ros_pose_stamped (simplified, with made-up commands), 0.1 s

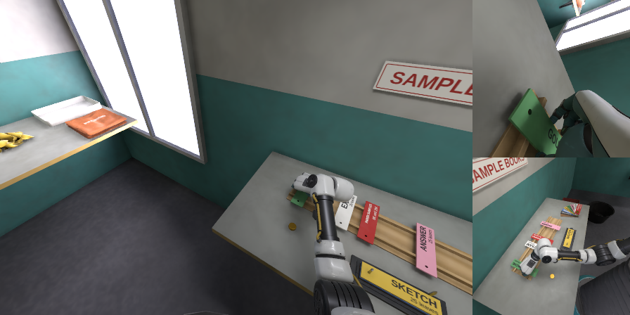R 638 -203 28, 46 -24 -86, 48 88 1, 29, tips 15 15 124, 15 75 125, 6 43 69, -9 41 61, -21 40 55. Base. Camera 81 9 662, 76 11 -64, 14 -99 0
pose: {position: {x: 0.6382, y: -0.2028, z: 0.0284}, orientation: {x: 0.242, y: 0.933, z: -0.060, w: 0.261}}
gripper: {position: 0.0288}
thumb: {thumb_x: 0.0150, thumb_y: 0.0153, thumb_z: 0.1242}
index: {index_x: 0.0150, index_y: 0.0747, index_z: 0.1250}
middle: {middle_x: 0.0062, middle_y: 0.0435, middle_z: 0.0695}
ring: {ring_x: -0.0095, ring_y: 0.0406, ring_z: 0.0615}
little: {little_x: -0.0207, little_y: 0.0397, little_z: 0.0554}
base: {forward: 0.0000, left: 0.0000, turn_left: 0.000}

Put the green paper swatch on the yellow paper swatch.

pose: {position: {x: 0.6382, y: -0.2028, z: 0.0310}, orientation: {x: 0.242, y: 0.933, z: -0.060, w: 0.261}}
gripper: {position: 0.0143}
thumb: {thumb_x: 0.0158, thumb_y: 0.0323, thumb_z: 0.1213}
index: {index_x: 0.0168, index_y: 0.0584, index_z: 0.1214}
middle: {middle_x: 0.0062, middle_y: 0.0435, middle_z: 0.0670}
ring: {ring_x: -0.0105, ring_y: 0.0406, ring_z: 0.0589}
little: {little_x: -0.0207, little_y: 0.0394, little_z: 0.0541}
base: {forward: 0.0000, left: -0.0001, turn_left: 0.000}
